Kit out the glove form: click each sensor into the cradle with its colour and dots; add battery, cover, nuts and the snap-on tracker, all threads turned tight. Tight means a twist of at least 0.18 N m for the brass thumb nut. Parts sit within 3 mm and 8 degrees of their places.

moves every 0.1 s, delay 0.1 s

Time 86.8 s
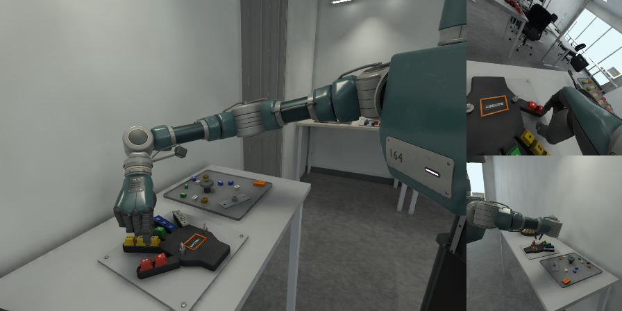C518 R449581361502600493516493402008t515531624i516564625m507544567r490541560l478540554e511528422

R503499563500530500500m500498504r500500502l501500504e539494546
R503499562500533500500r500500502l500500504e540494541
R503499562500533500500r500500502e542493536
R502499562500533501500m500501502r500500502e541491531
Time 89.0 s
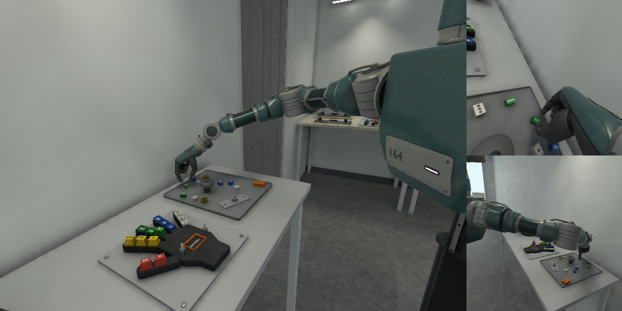C518 R449592455493600499401493488009t515530624i515564626m506544574r490540566l478539559e555519459

R501511499t500504500i501494500
R500505498500499501500t500504500i501494500
R501501498t500504500i501493500
Rt500499500i500496500
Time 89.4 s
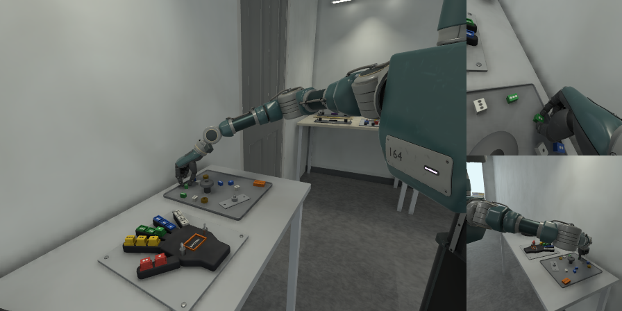C518 R449596455493600499401493486004t515532624i516559626m506544574r490540566l478539559e554520458

Rt501504499i501494498m500500499
Rt501509497i502490496m500500497r500500497l501500498
R501498498t501511497
R501489498t501512497i501490497m500500497r500500497l501501497
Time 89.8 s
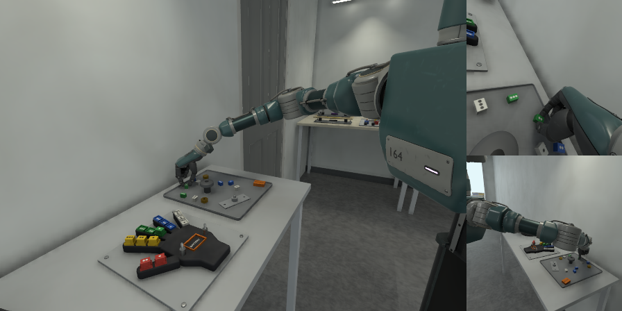C518 R449596455493600499401493486003t515533624i516557626m506544573r490540564l479539558e554520458

R501478495500498500500t501511497m500500497r500500497
R500469483500494500500m500500497l501500498
R498466469501488500500i502489496m500500497r500500497l500500498
R496474453501482500500
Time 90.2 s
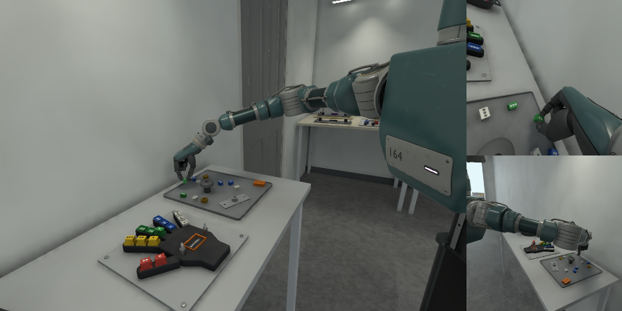C518 R449586450493600498402493480002t515533624i516558626m506544569r490540561l479540556e555518459

R494486442500477500500m500500497r500501497l500500498
R493496437500475499500e478504491
R493499436500474499500m500500497r500501497l500501498
R493499436500474500500
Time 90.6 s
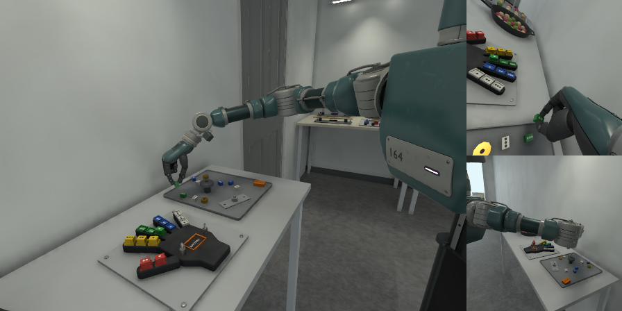C518 R446581426494600497415494448002t515533624i516557626m506544566r490541558l479540553e550518457

R494500436499474500500m500500497r500501498l500501498
R494499436499474500500
R494500437500475500500e464508475
R494501441500478500500m500501499r499502499l500501499e466506474
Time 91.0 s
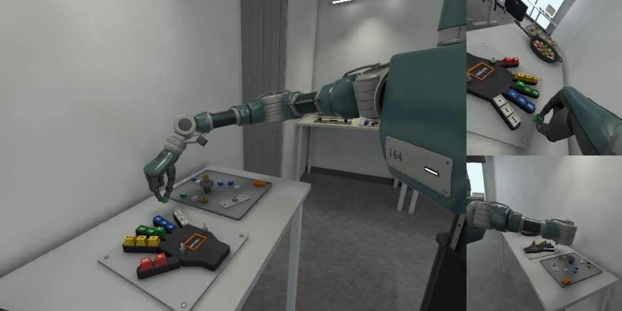C518 R443581402496600494437493423002t515533624i516557626m506544564r490541556l478541551e536523450

R494502447500482500500
R497505461500488500500
R499507475500493500500
R500506489
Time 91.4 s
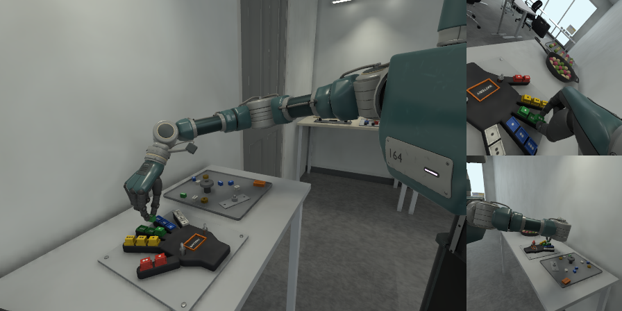C518 R441582380498600494460493408003t515533624i516557626m506545563r490543555l478542551e524526439

hold
hold
hold
R501505499500502500500
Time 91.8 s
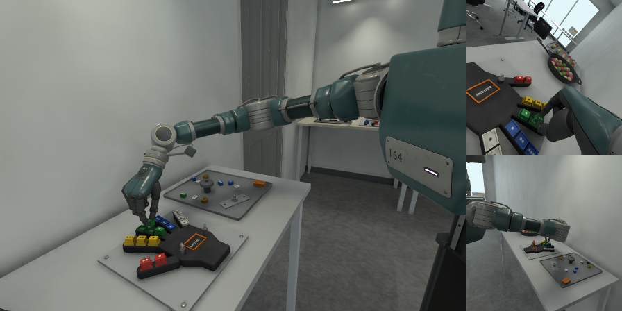C518 R441584377498600493463493408003t515533624i516557626m506545563r490543555l478542551e522527437

R500511499500503500500
R501512499
R501508499
hold
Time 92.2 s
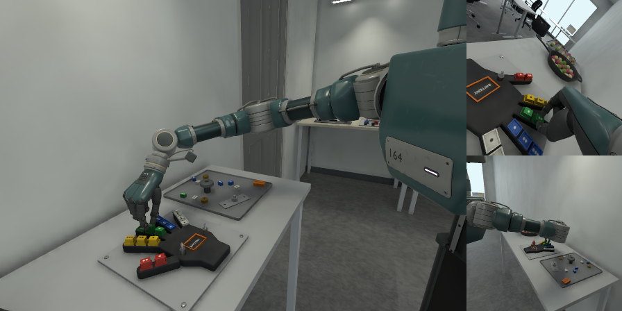C518 R441588377498600493460493409003t515533624i516557626m506545563r490543555l478542551e523528437

R501501499
hold
hold
R501502499t502514496i502486495m500500501r500500501l501499501
